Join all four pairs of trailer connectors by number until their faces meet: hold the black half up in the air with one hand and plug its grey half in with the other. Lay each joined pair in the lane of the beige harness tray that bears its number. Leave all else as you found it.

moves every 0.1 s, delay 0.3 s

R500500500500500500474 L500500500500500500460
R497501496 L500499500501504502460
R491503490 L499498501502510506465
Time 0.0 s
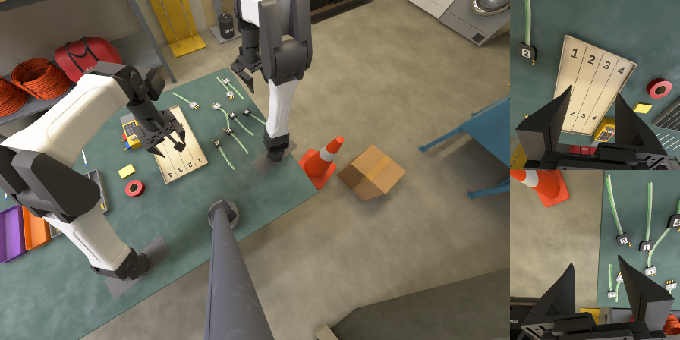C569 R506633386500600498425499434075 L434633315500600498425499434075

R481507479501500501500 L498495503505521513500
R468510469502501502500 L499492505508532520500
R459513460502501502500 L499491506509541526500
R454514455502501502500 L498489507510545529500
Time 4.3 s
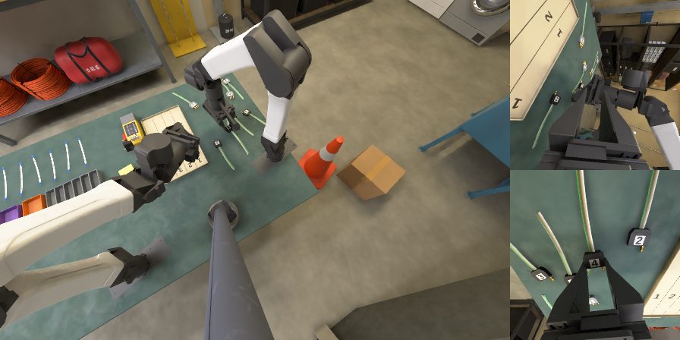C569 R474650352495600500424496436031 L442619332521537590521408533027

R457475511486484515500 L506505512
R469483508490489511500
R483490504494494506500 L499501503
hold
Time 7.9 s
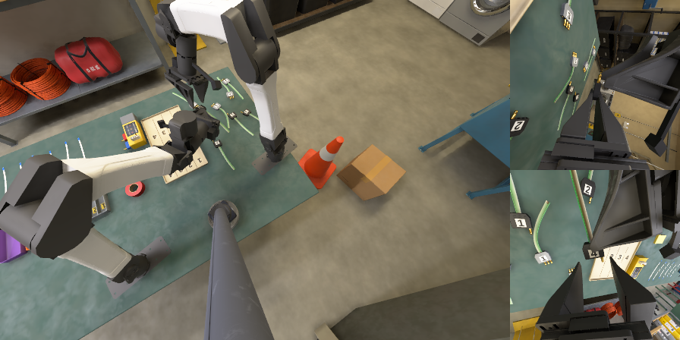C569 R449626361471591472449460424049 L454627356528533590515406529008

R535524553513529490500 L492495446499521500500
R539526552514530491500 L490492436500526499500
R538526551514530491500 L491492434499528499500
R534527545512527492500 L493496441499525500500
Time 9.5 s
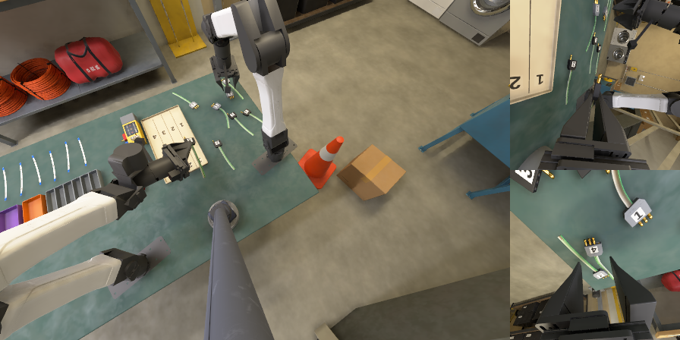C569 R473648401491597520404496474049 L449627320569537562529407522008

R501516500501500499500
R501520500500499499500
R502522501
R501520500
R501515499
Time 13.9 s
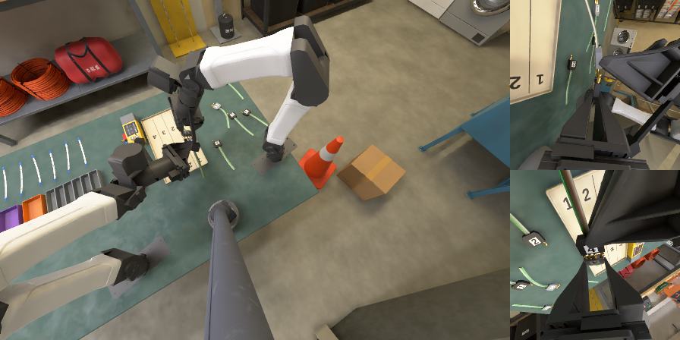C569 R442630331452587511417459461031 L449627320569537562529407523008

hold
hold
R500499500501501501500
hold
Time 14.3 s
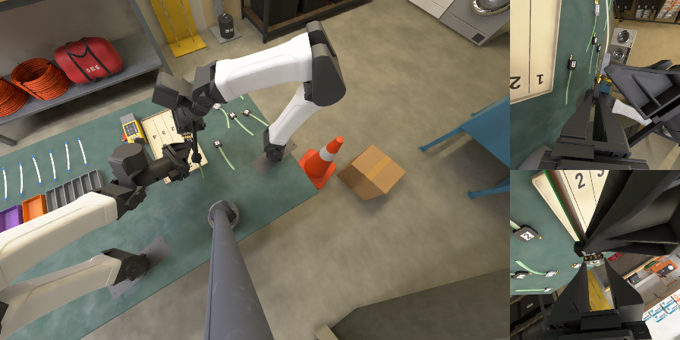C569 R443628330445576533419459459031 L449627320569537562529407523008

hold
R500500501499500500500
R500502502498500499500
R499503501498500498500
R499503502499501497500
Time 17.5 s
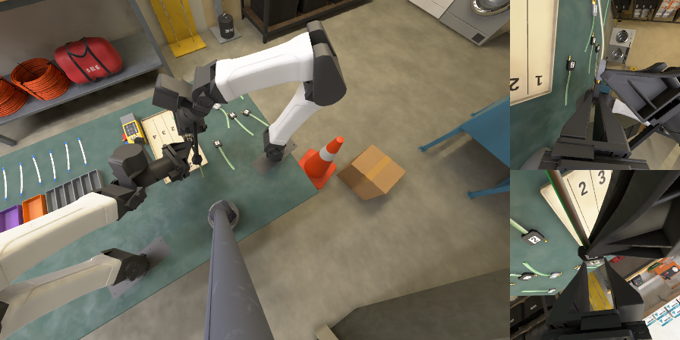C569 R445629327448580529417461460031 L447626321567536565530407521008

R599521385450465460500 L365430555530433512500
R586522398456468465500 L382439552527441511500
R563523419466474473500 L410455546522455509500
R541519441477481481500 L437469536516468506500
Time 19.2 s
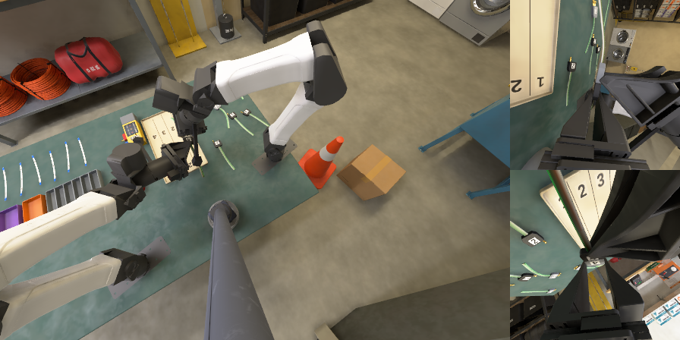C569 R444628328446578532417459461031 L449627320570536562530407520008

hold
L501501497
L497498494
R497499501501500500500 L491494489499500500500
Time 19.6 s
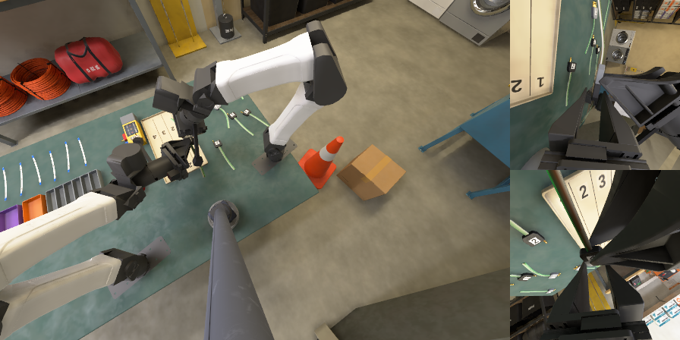C569 R444628327446578531418460460031 L448627320569536563529407521027

R490501502502500498500 L480487481499498500500
R479502504504499496500 L468482475500494501500
R461504507506498493500 L454482469501486503500
R446505509508498489500 L445487466501479505500
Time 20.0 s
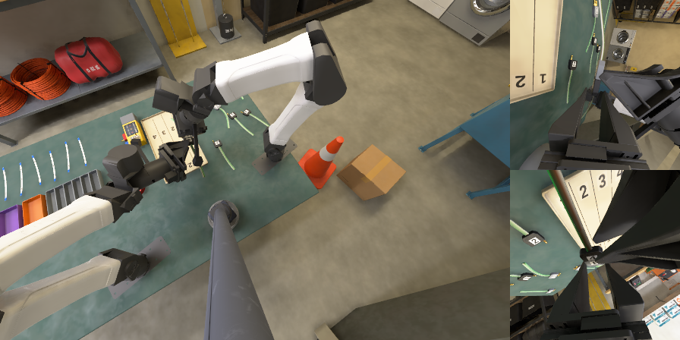C569 R444629327447579531418460460031 L446625318569536563529407522027

R436507509509497486500 L438493465501473507500
R434508511510498484500 L433497465501469507500
R440511510509497485500 L432499466501467507500
R451515510508498486500 L438500469501469507500
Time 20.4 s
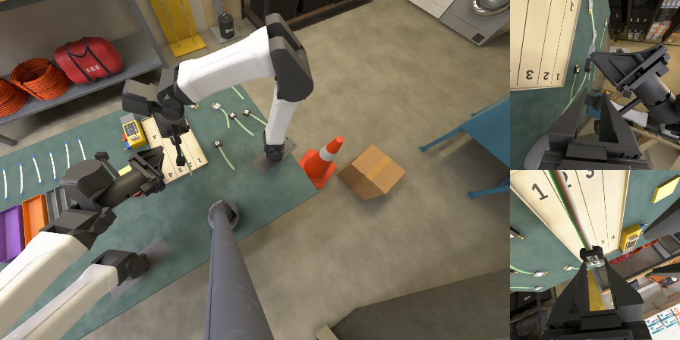C569 R429630329455581537415473455031 L429618307554537576529408525027

R467522506505498489500 L451500475500476505500
R480526506504499493500 L465501482500483503500
R491524503 L480501490501491501500
R496517504 L492503495500496501500
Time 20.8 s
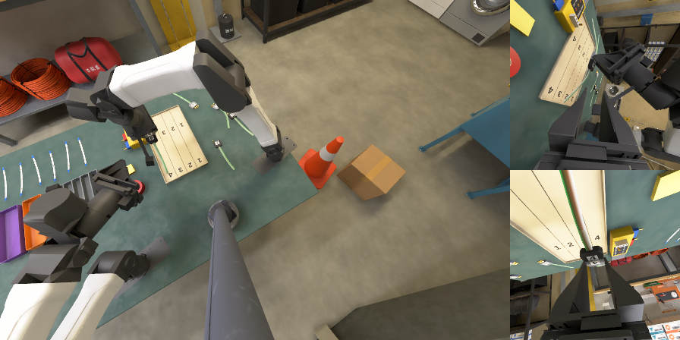C569 R407634332468583544414493450031 L405616295516539591526410534027

R497509501
L498502499
hold
hold
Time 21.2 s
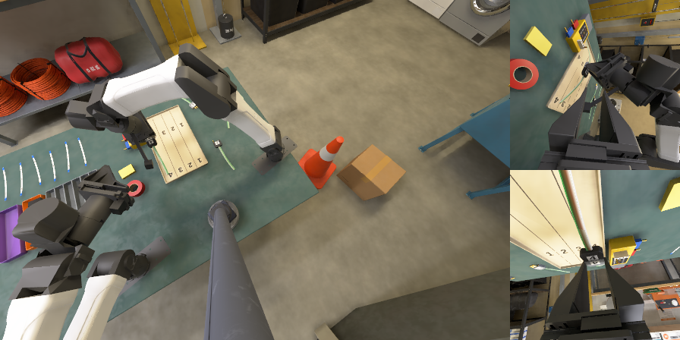C569 R404641333471584546414497449031 L398616291505538592524410536027

hold
R500507502500501499500
R500511503
R500518503500502499500
R501522503500503500500
R501523502
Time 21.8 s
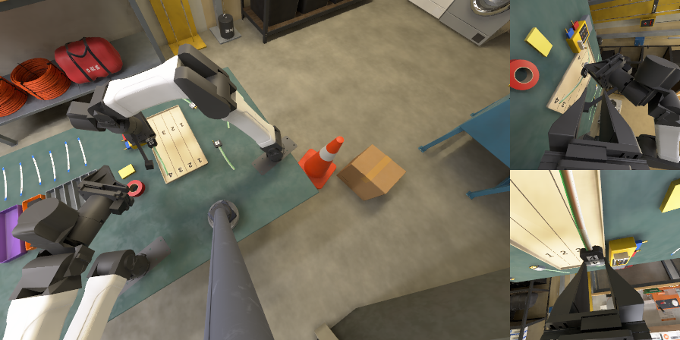C569 R403643333471584546414498450031 L398616291505538592524410536027

R501521502500502500500
R500518502
R500515502
R500511502
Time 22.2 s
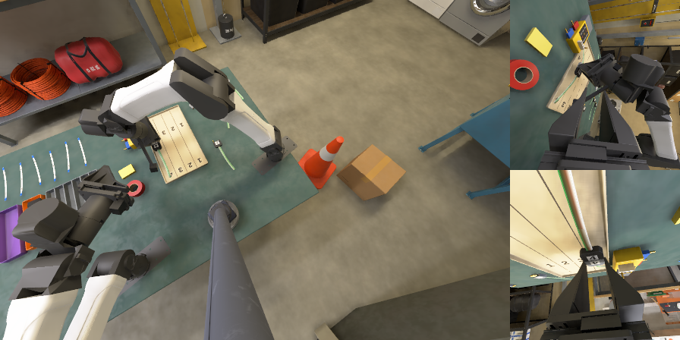C569 R404650333473584546412498452031 L398616291505538592524410536027

R500508502
hold
hold
hold
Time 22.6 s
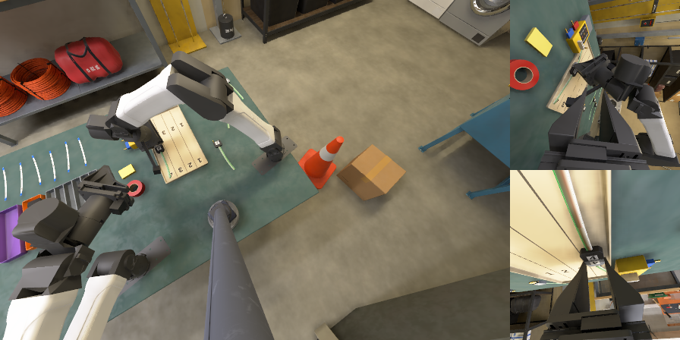C569 R404655333473585546412498452031 L398616291505538592524410536027

R502502503
R504501505
R508500507
R512499509
R516499511
R517499511
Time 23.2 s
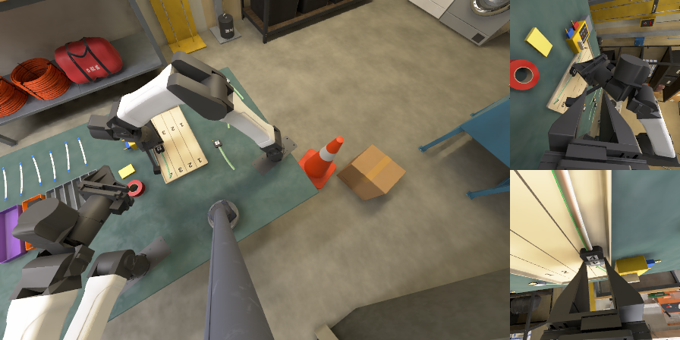C569 R404655334472584546412497452031 L398616291505538592524410536027

R514499509
R511499506
hold
hold
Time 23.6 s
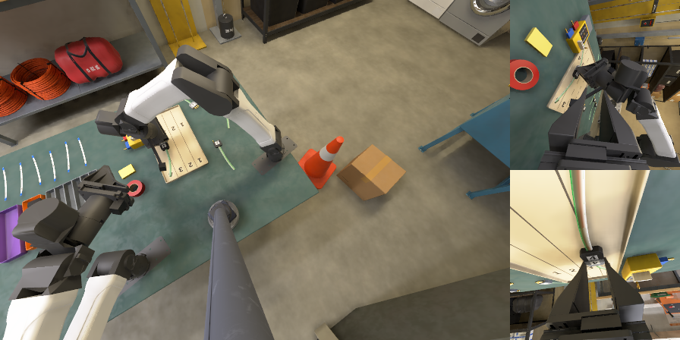C569 R409655337473584546412498453031 L398616291505538592524410536027

hold
hold
R500496501
R499493500
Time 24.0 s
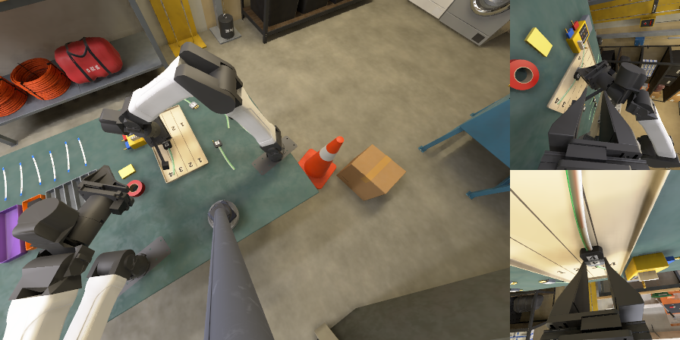C569 R411655338473584547412498453031 L398616291505538592524410536027

R495491497
R490490495
R486494492501501501500
R485500489
R489506490
R492509493
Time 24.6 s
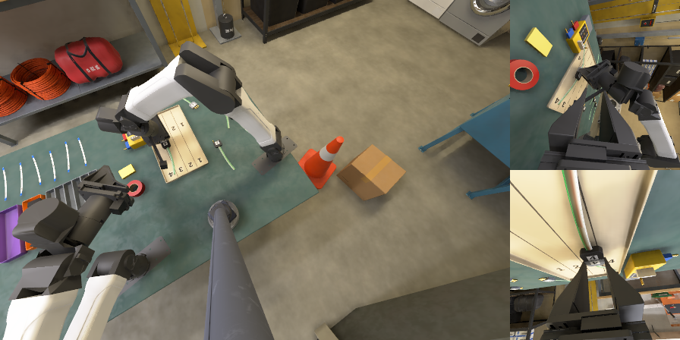C569 R410653337473585546412498453031 L398616291505538592524410536027

R496508497
R497505499
R497501500
hold
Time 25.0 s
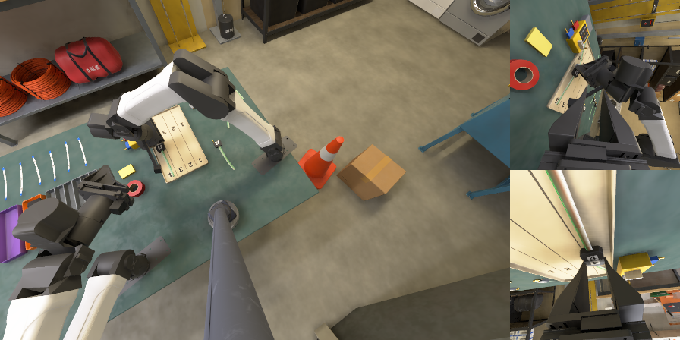C569 R405654333474584547412498453031 L398616291505538592524410536027

hold
R496500499
R495499499
R494499499
R495499498
R496500498
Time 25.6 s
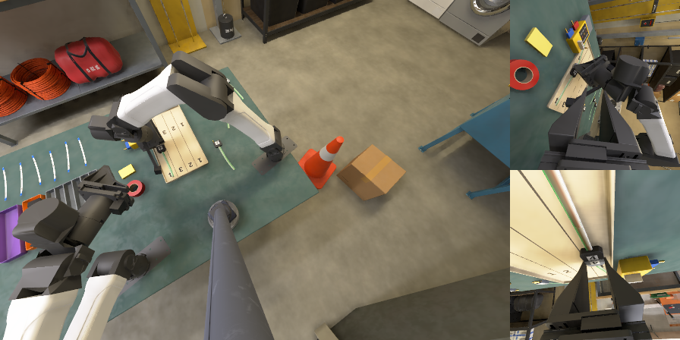C569 R405655333474584547412499453031 L398616291505538592524410536027

R498501499
R499502500
hold
hold
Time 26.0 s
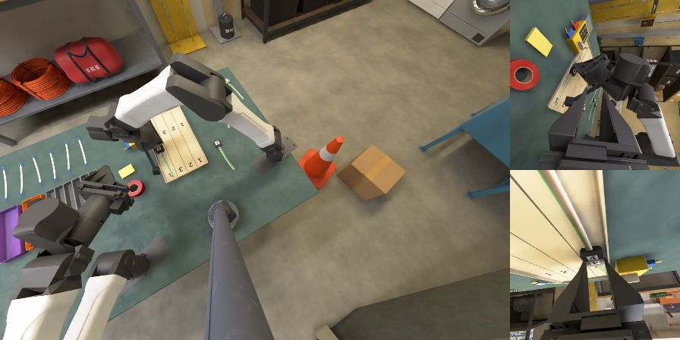C569 R404655333474584547412498453031 L398616291505538592524410536027

R499502499501500500510
R499502499501500500505
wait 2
R499501499
R499498499
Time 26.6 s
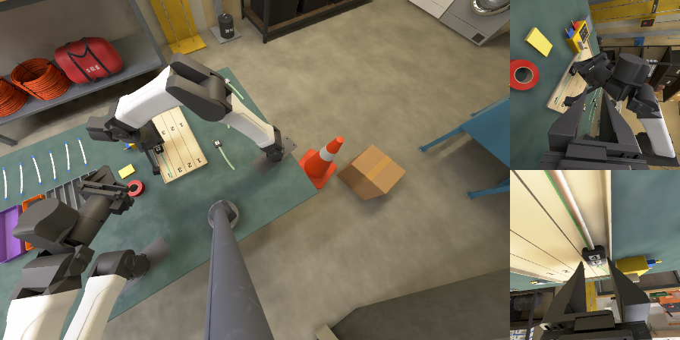C569 R404655333474584548412499453037 L398616291505538592524410536027

R499493499
R499482499
R502470499
R510464504498498500500
R522465509497496499500
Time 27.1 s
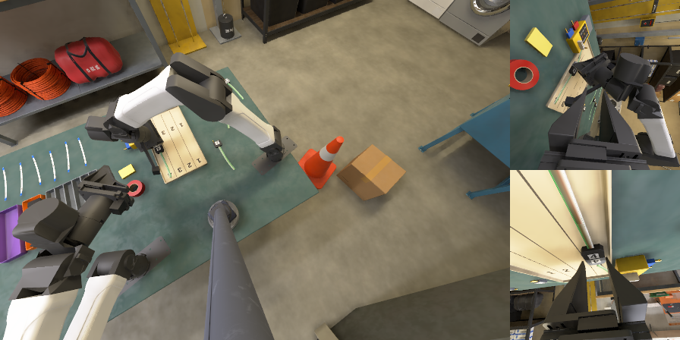C569 R404653333474584548412499453036 L398616291505538592524410536027

R538476517495494497500
R554488524493492495513
R565498530491491493500
R567502531491490493500
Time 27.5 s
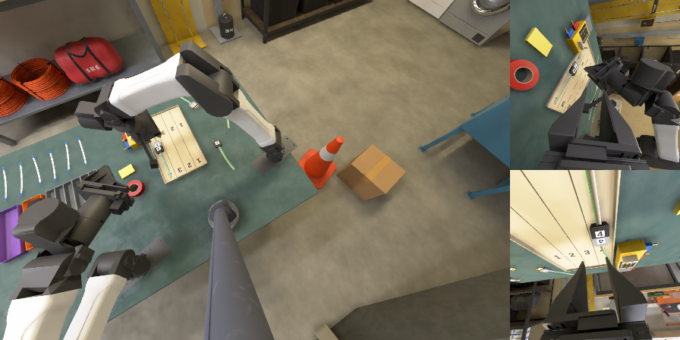C569 R409642335473585545413499450036 L398616291505538592524410536027

R567503531491490493500
R567504530491489493500
R567503531491489493500
R567503532491490494500
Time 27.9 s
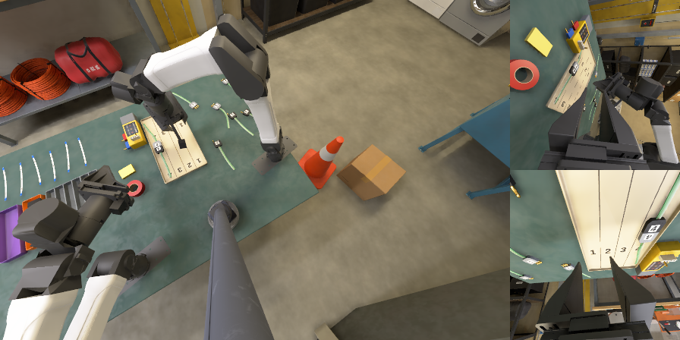C569 R432641347477592533419501441049 L398616291505538592524410536027

R568502532491490494500
R570502530491490493500
R569502528490490493500
R568503527490490493500
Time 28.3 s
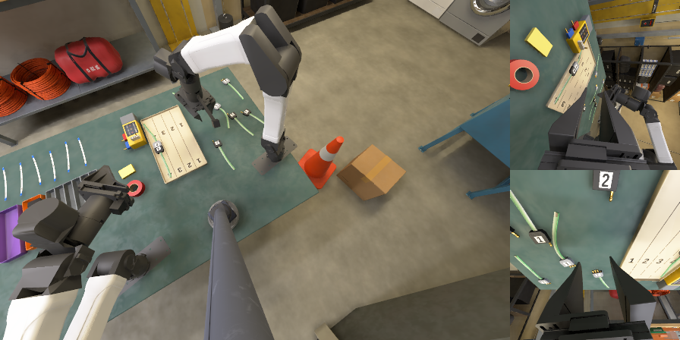C569 R457642360482596520428500431049 L398616291505538592524410536027

R559507523492491495500
R547512517494493496500
R530515510495496497500
R515514505
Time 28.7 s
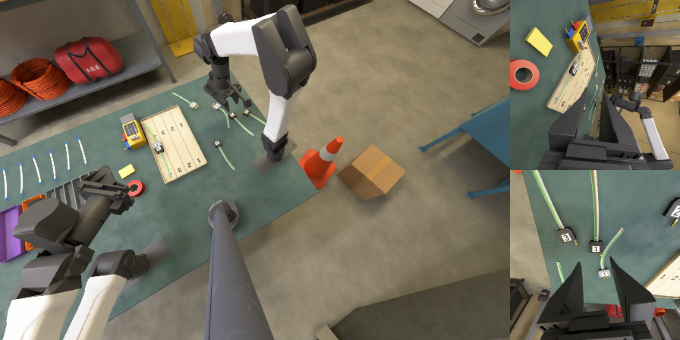C569 R482643371489599507437498422049 L398616291505538592524410536027

R505509502
hold
R500502499
hold
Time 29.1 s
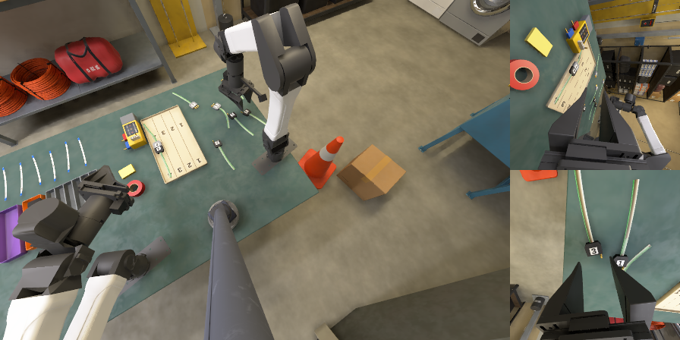C569 R491648375492600502441497420049 L398616291505538592524410536027

hold
R499506500
R499511501499499501500
R499517501499498501500
R498521501
R499521501
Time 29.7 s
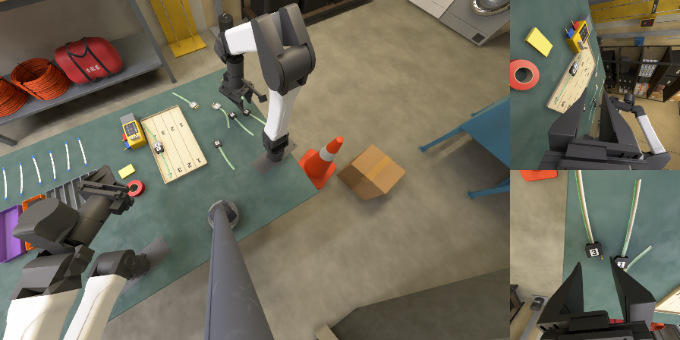C569 R492649375492600502441497419049 L398616291505538592524410536027

R499518501499499500500
R499513500
R499509500
R500507499500500500460
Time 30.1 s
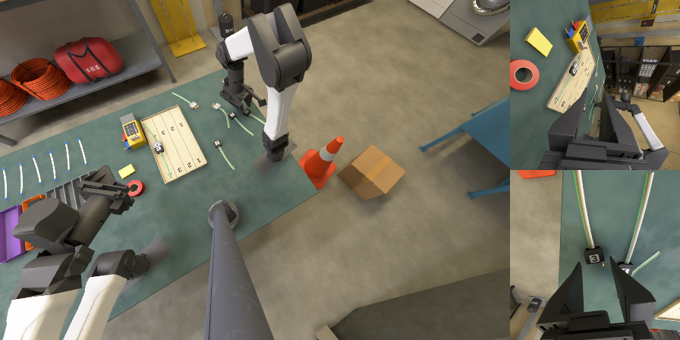C569 R491655376492600501442496418049 L398616291505538592524410536027

R500506499500500500460
R500507498499500500466
hold
R500507498499499500500
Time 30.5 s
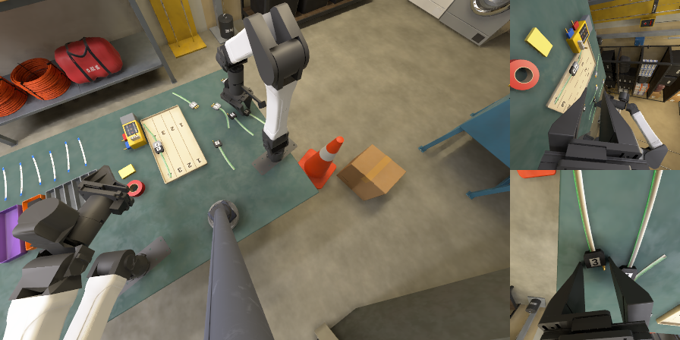C569 R491657377492600501443496418034 L398616291505538592524410536027

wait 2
R500500498 L505502505499500499500
R499492498 L513503513499501499500
R498478498 L525503525500503498500
R494465500500500501500 L535501534501505497500
R485458498499500504500 L543500542501506496500
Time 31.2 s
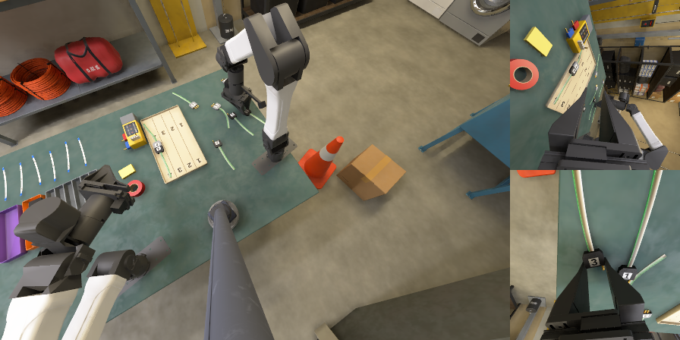C569 R491657376492600501443496418031 L399616292505539592523410537027

R476459492496500505500 L549499547501506496500
R463465484492500506500 L552499549501506496500
R452471477489500507500 L553502548500507496500
R445477473487500509500 L552503547500507496500
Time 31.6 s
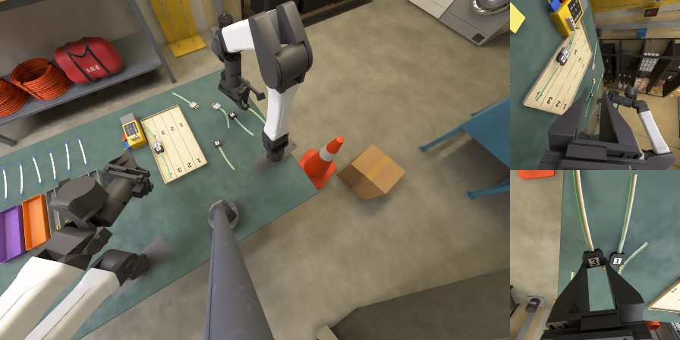C569 R488646375490600499443493418031 L412617305512538592522409535027

R442480470486500509500 L551503547500506496500
R444482471487500509500 L547506545500505497500
R447483473488500508500 L542509543500504497500
R459487479490500506500 L534513539
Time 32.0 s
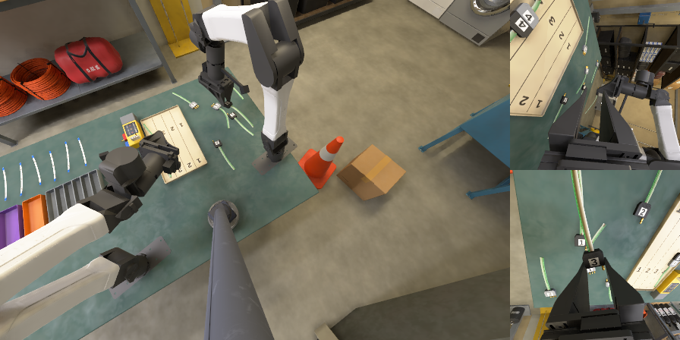C569 R470635367480597485445476420031 L431617323522536591520407532027

R471491486493500504500 L526515535
R484495493 L518513528
L512510520
L507505510
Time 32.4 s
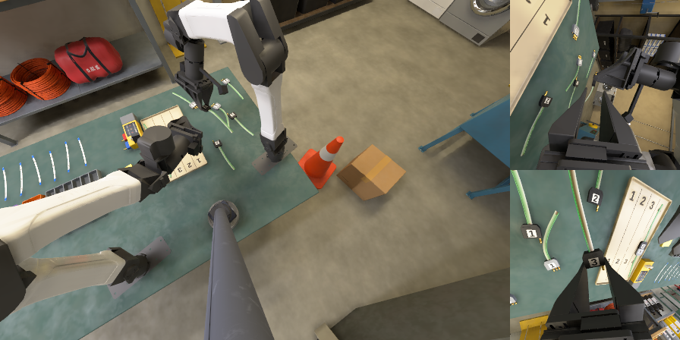C569 R454630359472592473447462424031 L445619337527534590518406530027

L504502505
hold
hold
L504502505501500499500
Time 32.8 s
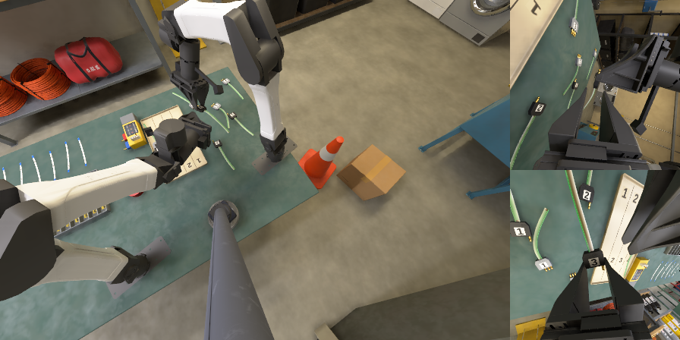C569 R450629357470591470448459425031 L449623345527535590518407531027

L506504510501500498500
L509506516502500498500
L512506520502501498500
L510506523
L510505520
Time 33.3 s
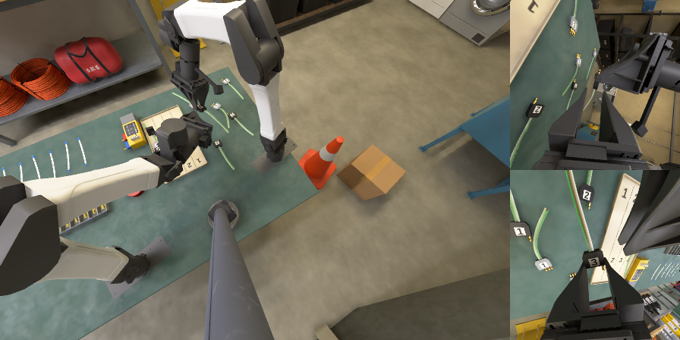C569 R450629357470591470448459425031 L450624347527534590517406530027

L507504516
L504504512
L502503507500500499500
hold
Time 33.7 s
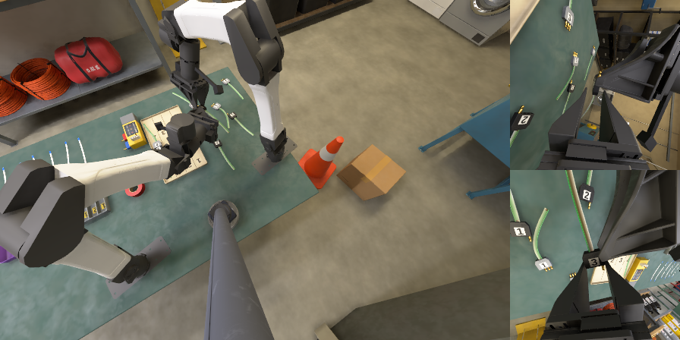C569 R450629357470591470448459425031 L454626354528532590516406529027

hold
L500501502500500500473
hold
L499500502
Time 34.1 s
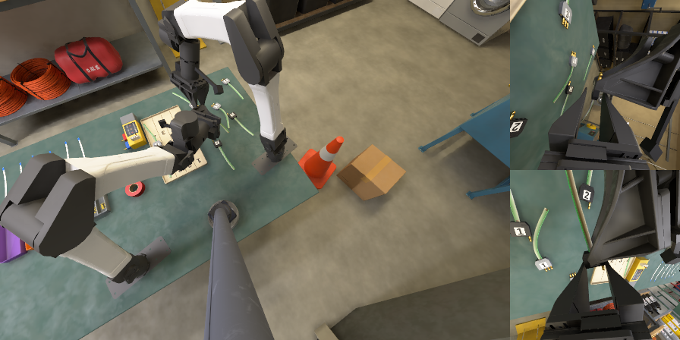C569 R450629357470591470448459425031 L455627357528532590516405529027

hold
hold
hold
R499499499499500500518
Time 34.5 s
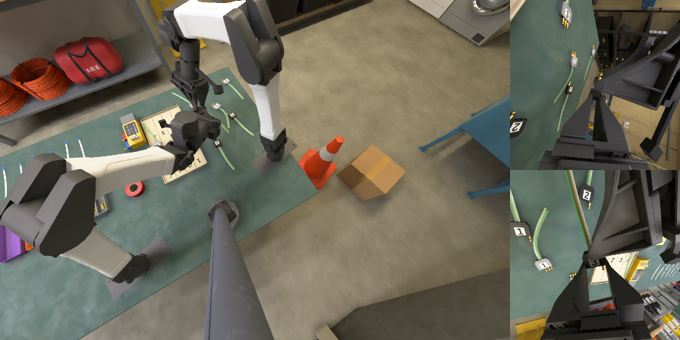C569 R450629357470591471448459425031 L455627357528532590516405528008

R497498501
R493494505
R488492512501501499500
R481497524506503498500 L500501501
R476508536512505496500 L500501498500501499500
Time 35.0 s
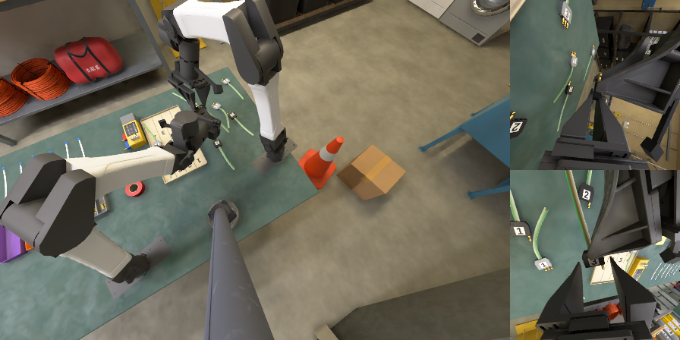C569 R450629358470591470448459425049 L455627357528532590516405528008

R474524548518507494500 L497501487500506499500
R473538552522508493500 L496501471499512500500
R475543546522508493500 L492498452498519500500
R478541535519507494500 L491494438499524499500
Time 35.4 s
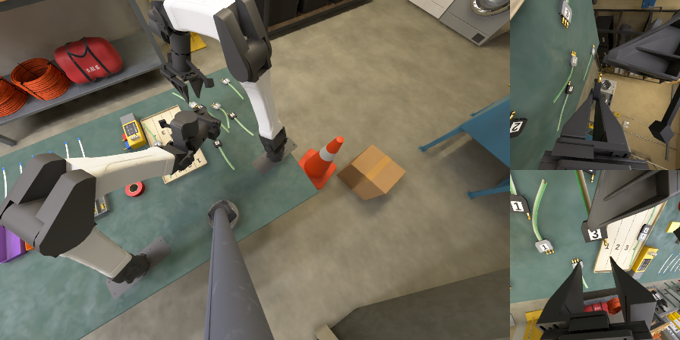C569 R442629368472594481444468424049 L455627357529532590516405528008

R485531521512505497500 L490493431499527499500
R492522510506502499500 L491496433499527500500
R498513503 L493499446498522500500
L495502461498515500500
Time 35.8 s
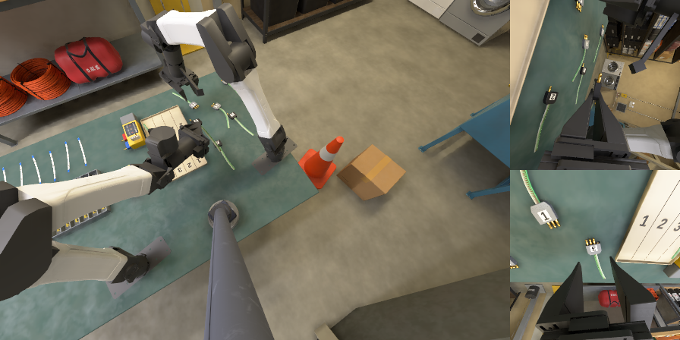C569 R434644384480597509435493425049 L452628338551534579522406526008

L497502478499508500500
hold
L499500497
hold
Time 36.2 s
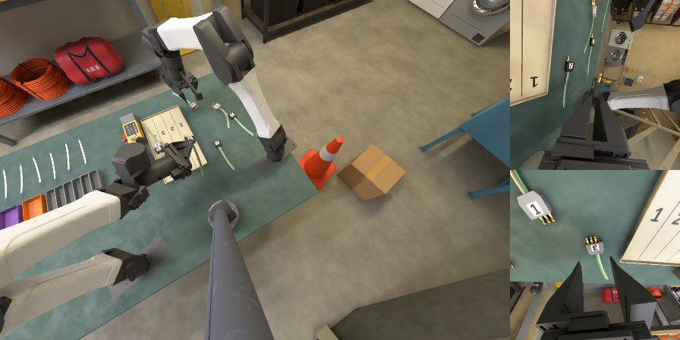C569 R432647385479597512434496425049 L450627320569535563528406521008

hold
R499509498
R499514498500501498500
R499520498
R499523499499501499500
